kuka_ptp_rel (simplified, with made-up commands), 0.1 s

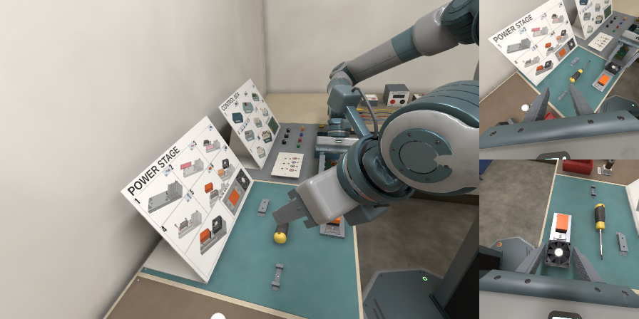R joints 39 55 -72 132 -128 54 2, 429 -115 52, 19 55 -81, 95 -33 0, 70. L joints 106 56 -115 116 -85 35 -4, 613 175 263, 32 -56 -76, -87 -50 0, 51. Torso joints 836. Camera 679 486 556, 5 -86 -51, -99 1 -10

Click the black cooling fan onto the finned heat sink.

R: PTP_REL {A1 1.08, A2 0.67, A3 0.75, A4 1.46, A5 1.40, A6 1.11, A7 0.58}
